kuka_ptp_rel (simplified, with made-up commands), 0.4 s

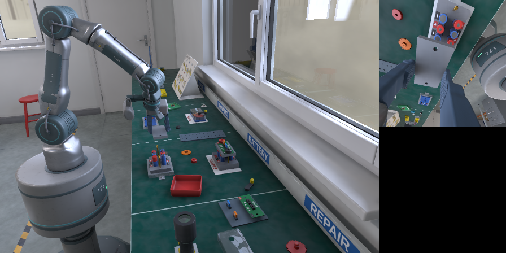R joints 2 9 122 21 61 -120, 406 66 154, -16 32 -93, -96 -28 6, 57. Torso joints 64. Base. Camera 647 -1026 629, -7 92 -39, 100 5 -5

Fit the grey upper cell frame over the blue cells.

PTP_REL {A1 7.86, A2 3.64, A3 0.86, A4 -1.16, A5 -2.10, A6 -7.08}
GRIP(45.5)
